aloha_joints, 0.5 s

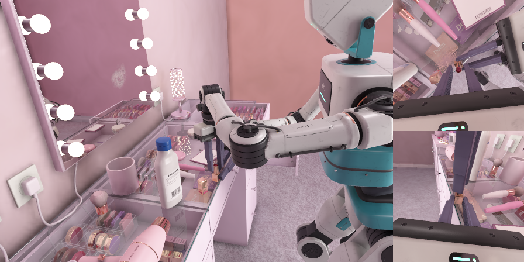R joints 23 29 -42 107 -113 39 -32, 482 47 841, 38 85 -36, 91 -40 0, 23. L joints 83 19 -78 86 -97 99 -156, 488 60 888, 0 0 -100, -66 -75 0, 32. Torso joints 309. Camera 298 912 1401, 26 -88 -40, -97 -24 -9
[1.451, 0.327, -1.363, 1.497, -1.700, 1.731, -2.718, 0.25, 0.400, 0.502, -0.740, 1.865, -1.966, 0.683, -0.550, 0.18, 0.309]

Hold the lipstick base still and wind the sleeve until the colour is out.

[1.435, 0.326, -1.374, 1.493, -1.713, 1.714, -2.727, 0.19, 0.400, 0.502, -0.740, 1.865, -1.966, 0.683, -0.550, 0.00, 0.309]
